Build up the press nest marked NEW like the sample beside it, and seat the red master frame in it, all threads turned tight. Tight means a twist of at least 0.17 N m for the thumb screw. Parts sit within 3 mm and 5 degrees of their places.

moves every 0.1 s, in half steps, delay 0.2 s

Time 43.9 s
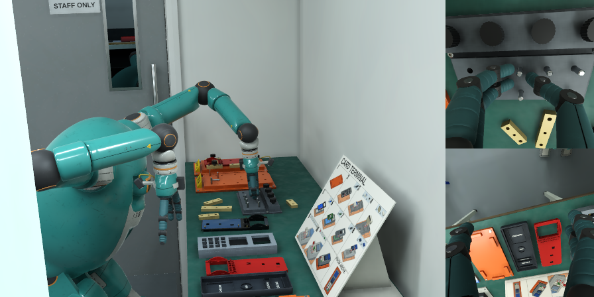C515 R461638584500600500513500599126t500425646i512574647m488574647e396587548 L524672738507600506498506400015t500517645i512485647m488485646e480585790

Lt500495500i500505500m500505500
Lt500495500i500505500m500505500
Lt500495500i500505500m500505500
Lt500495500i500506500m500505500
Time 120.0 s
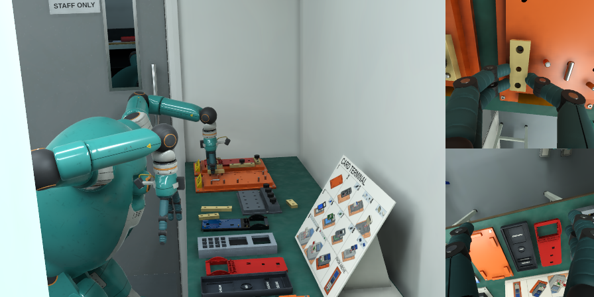C515 R461638584500600500513500599126t500425646i512574647m488574647e396587548 L484670808503600507508506401017t500515643i512481646m488481646e411598821

L500512500
hold
L498504500
hold
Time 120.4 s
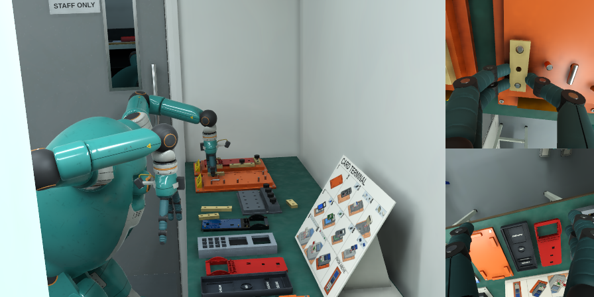C515 R461638584500600500513500599126t500425646i512574647m488574647e396587548 L484672808503600507508506401017t500515643i512481647m488481646e411597821

hold
Lt500483493i500515495m500515495
L498502500t500501500i500501500m500501500
L498500500t500502500i500499500m500499500
L498496499t500503500i500498500m500498500
L500484498
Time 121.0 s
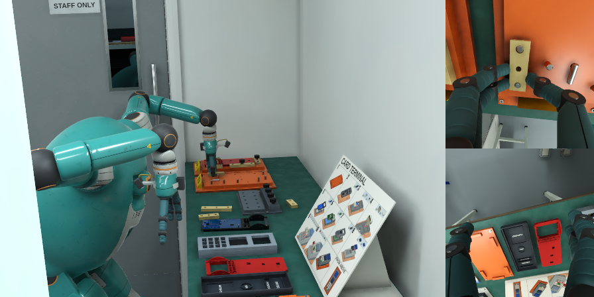C515 R461638584500600500513500599126t500425646i512574647m488574647e396587548 L483672809503600506508506401020t500516643i512480647m488480647e411597821

L500472500
L507468496e500504500
L516472492t500500502i500505500m500504500e517506502
L537484482t500499502i500506500m500505500
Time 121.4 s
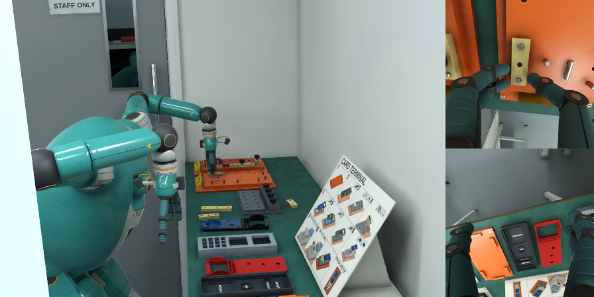C515 R461638584500600500513500599126t500425646i512574647m488574647e396587548 L483668808503600507508506401023t500519643i512478647m488478647e410597821

L557494473m500505500
L575502462499500502500t500498499i500504498m500503499
L586502457499500502500t500487495i500511496m500510497
L590502454499500502500t500496499i500504499m500503499
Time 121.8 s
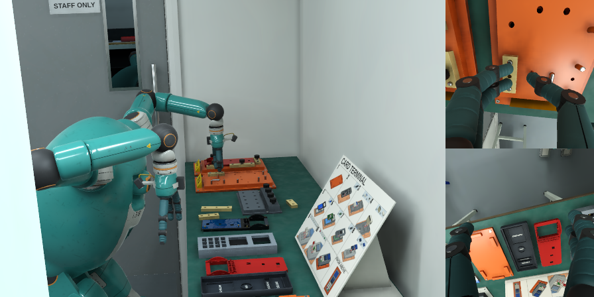C515 R461638584500600500513500599126t500425646i512574647m488574647e396587548 L493665804502600507508506401018t500518645i512484647m488483647e418596821

L588500455t500490497i500508498m500508498
L586500457498502500500t500506503i500495502m500497502
L583500460
L570500466500500500500
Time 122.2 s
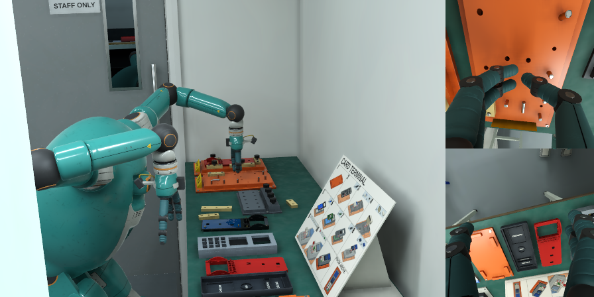C515 R461638584500600500513500599126t500425646i512574647m488574647e396587548 L512665795500600506508506401003t500510643i512491645m488489645e441589817

L557500471500500500500
L538502480
L524502488m500499500e525494483
L511502495e510494491
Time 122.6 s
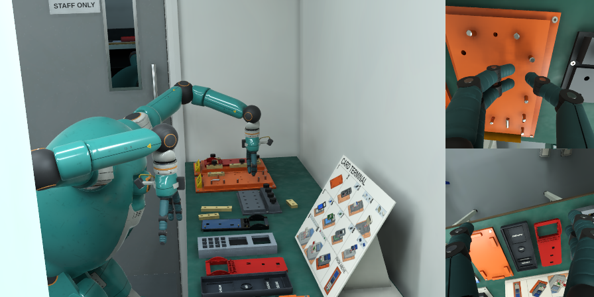C515 R461638584500600500513500599126t500425646i512574647m488574647e396587548 L526665788500600506508506400014t500516645i512485646m488485647e458587809

L504500499500500500500e503498497
Le500500500
hold
hold
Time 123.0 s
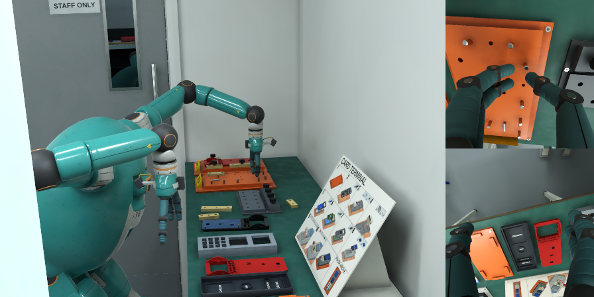C515 R461638584500600500513500599126t500425646i512574647m488574647e396587548 L528666787500600506508506400015t500516645i512485646m488484647e461586807

L504502509
L510504516498502500500
L507510513
L503514505
L501514504
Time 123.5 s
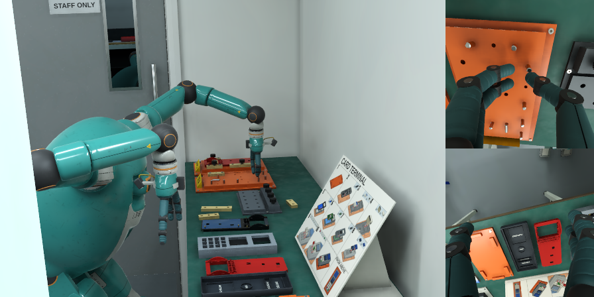C515 R461638584500600500513500599126t500425646i512574647m488574647e396587548 L529666788500600505507505400015t500516645i512485646m488484647e462586807

L499518504
L500524506
L498528509t500503502
L499530511
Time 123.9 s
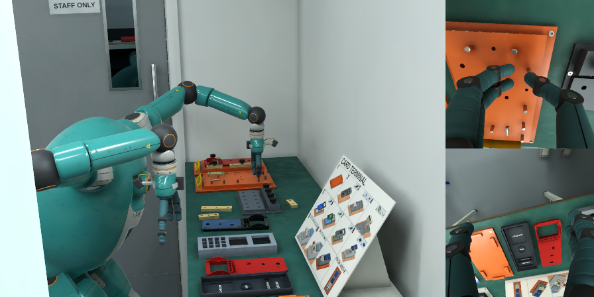C515 R461638584500600501513499599126t500425646i512574647m488574647e396587548 L530667788500600504507504400013t500515644i512485646m488484647e462587807

L499536513t500506504
L499538511t500508505
L497542511t500511506
L495544514t500513507
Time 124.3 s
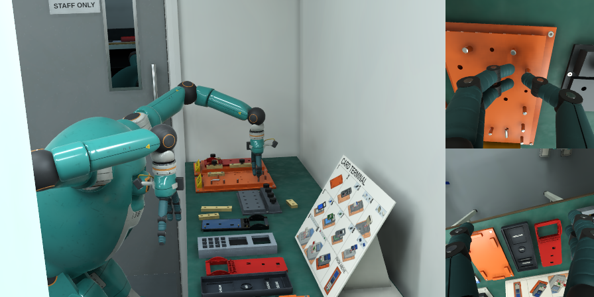C515 R461638583501600501513499599126t500425646i512574647m488574647e396587548 L530668788501600503506503400008t500510642i512485646m488484647e462587807

L496548516t500516508
Lt500518509
L494548518t500520509
L497540511503498503500t500523509
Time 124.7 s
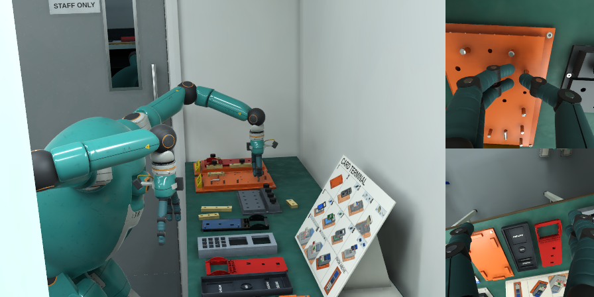C515 R460638583501600501513499599126t500425646i512574647m488574647e396587548 L530669788501600503506503400006t500508641i512485646m488484647e463588807

Lt500526508
L499518490t500526507i500498501
L499508490t500527507m500498501
L498492492t500529506m500498501
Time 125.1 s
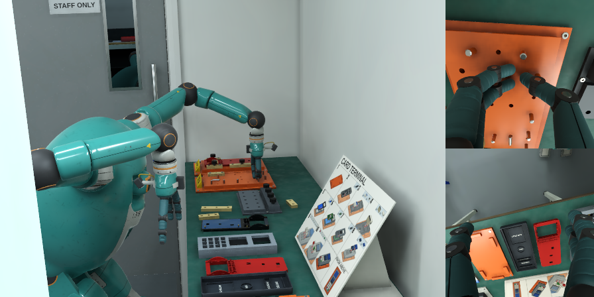C515 R461638584500600500512500599126t500425646i512574647m488574647e397587548 L530672792500600504508504400006t500509644i512486646m488486646e462588807

L500474492t500528505
L501458489t500526503
L501462489
L499476496t500511501
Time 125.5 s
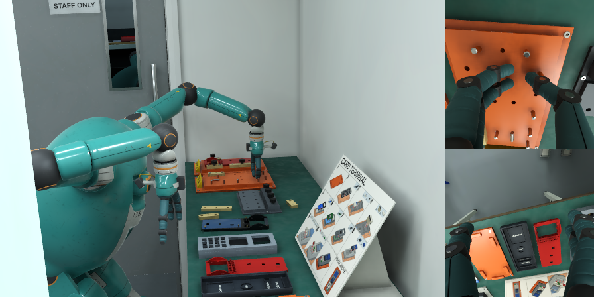C515 R461638584500600500513500599126t500425646i512574647m488574647e396587548 L530668792500600505508505400019t500521648i512485647m488484647e461587808

Lt500486498
L500496502t500480497
L500500500t500482497
Lt500491497
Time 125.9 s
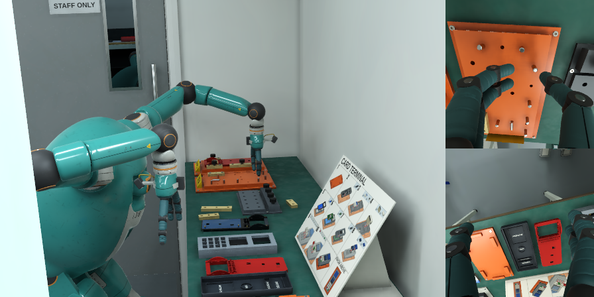C515 R461638584500600500513500599126t500425646i512574647m488574647e396587548 L530663791500600505507505400033t500535649i512485647m488484647e460587808

hold
Lt500498499
hold
L500502502
hold
